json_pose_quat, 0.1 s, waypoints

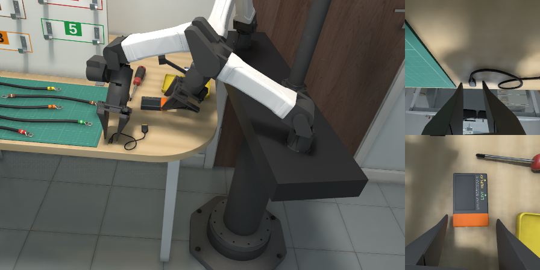R 380 -22 26, 45 -11 -89, -21 -98 2, 75. L 551 148 15, 21 60 -78, -98 19 -11, 30. Camera 512 974 701, -21 -75 -63, -98 17 12
{"right": {"position": [0.380, -0.022, 0.026], "rotation": [0.035, 0.966, -0.100, 0.235], "gripper": 0.075}, "left": {"position": [0.551, 0.148, 0.015], "rotation": [0.289, -0.614, 0.715, 0.169], "gripper": 0.030}}

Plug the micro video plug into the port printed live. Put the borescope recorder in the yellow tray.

{"right": {"position": [0.381, -0.021, 0.020], "rotation": [0.028, 0.966, -0.096, 0.237]}, "left": {"rotation": [0.289, -0.614, 0.715, 0.168]}}
